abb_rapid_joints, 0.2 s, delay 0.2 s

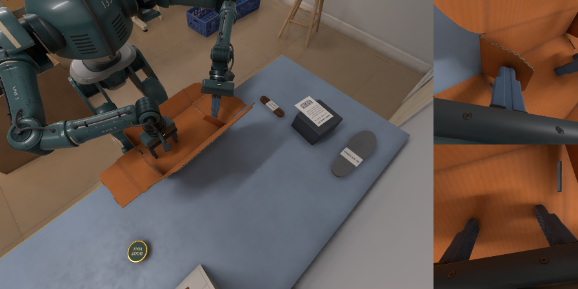R joints 76 21 -81 89 76 -93 64, 478 -57 795, 1 0 -100, 4 -100 0, 80. L joints 65 60 -75 110 78 -37 14, 518 145 841, 49 -60 -63, -63 -74 23, 0. Torso joints 282. Base. Camera 874 -157 1476, -36 31 -88, 67 74 -1
T_ROB_R: MoveAbsJ [76.2,21.2,-81.4,88.7,76.5,-92.9,63.7], vmax, fine, tool0;
T_ROB_R: g_MoveTo 80.1;
T_ROB_L: MoveAbsJ [64.7,59.6,-75.2,110.5,77.8,-36.8,14.5], vmax, fine, tool0;
T_ROB_L: g_MoveTo 0.0;
Set_torso [282.2];
Set_base [0.0,0.0,0.0];

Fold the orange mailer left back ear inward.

T_ROB_R: MoveAbsJ [74.9,21.0,-82.6,87.9,75.2,-91.5,63.5], vmax, fine, tool0;
T_ROB_R: g_MoveTo 80.3;
T_ROB_L: MoveAbsJ [60.6,47.9,-75.1,112.4,38.3,-47.1,43.4], vmax, fine, tool0;
T_ROB_L: g_MoveTo 0.1;
Set_torso [281.1];
